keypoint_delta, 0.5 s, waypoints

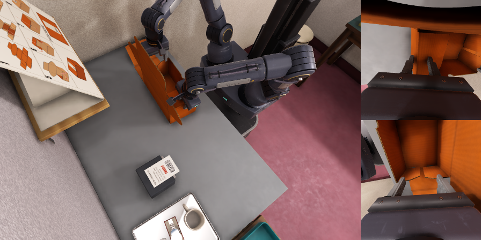R -74 756 669, 0 100 0, -87 0 -49, 84. L 51 763 455, -12 97 20, -50 -23 83, 36. Base. Camera 1685, 5 90 44, 100 -5 0

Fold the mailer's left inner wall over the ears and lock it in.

R500510501504499503496500498 L487546522535519443522494464 B500500500
